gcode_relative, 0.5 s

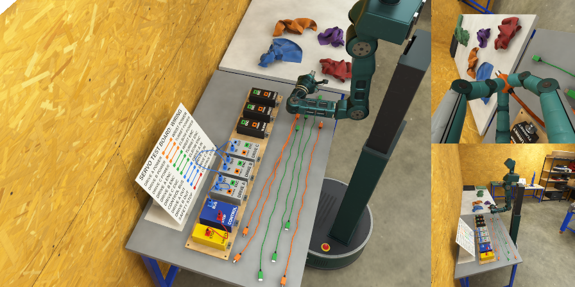R 285 -164 215, 7 -86 -50, 0 50 -87, 9, tips 0 -6 147, 14 8 150, -14 8 150. Base. Camera -170 1250 1556, 37 -50 -78, -84 -55 -5

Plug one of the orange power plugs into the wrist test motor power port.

G91 G1 X-32.6 Y-26.6 Z114.2 A-7.1 B-7.5 C-12.5 S18.4
M100 (thumb) 0.0 -1.0 0.0
M100 (index) 0.0 0.0 -1.0
M100 (middle) 0.5 0.0 -2.0
